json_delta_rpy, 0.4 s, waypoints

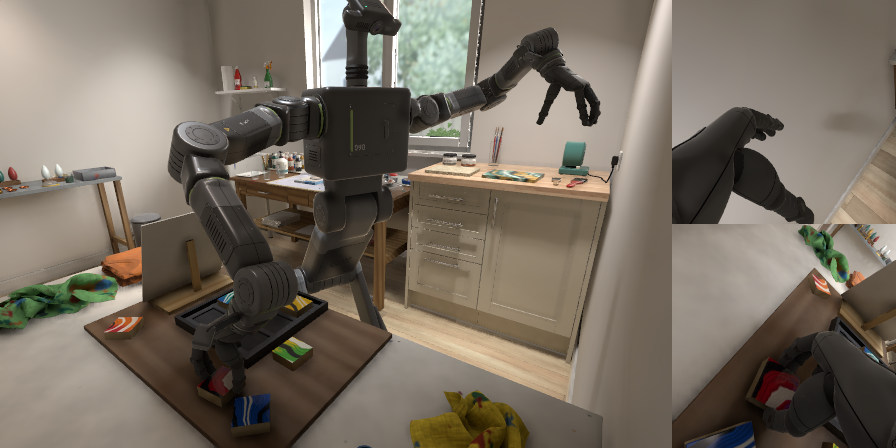R 377 -518 35, 0 0 -100, -85 -53 0, 53, tips 15 13 124, 24 81 125, 6 81 125, -10 40 66, -22 39 59. L 363 397 431, 1 0 -100, -100 0 -1, 96, tips 15 12 123, 21 -106 124, 4 -106 125, -13 -107 122, -28 -104 102. Base. Camera 898 -575 470, -83 46 -31, 49 87 -2

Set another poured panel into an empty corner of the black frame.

{"right": {"position": {"x": 0.3, "y": 0.1, "z": 12.7}, "rotation": {"roll": 0.0, "pitch": 0.0, "yaw": 0.3}, "grip": 0.37, "thumb": {"thumb_x": 1.4, "thumb_y": 22.6, "thumb_z": -3.5}, "index": {"index_x": -0.8, "index_y": -11.8, "index_z": -0.9}, "middle": {"middle_x": -0.3, "middle_y": -11.8, "middle_z": -2.6}, "ring": {"ring_x": 0.1, "ring_y": -0.1, "ring_z": -5.1}, "little": {"little_x": 1.1, "little_y": 0.0, "little_z": -3.3}}, "left": {"position": {"x": 0.1, "y": 0.0, "z": 0.0}, "rotation": {"roll": -0.1, "pitch": 0.0, "yaw": 0.0}}}
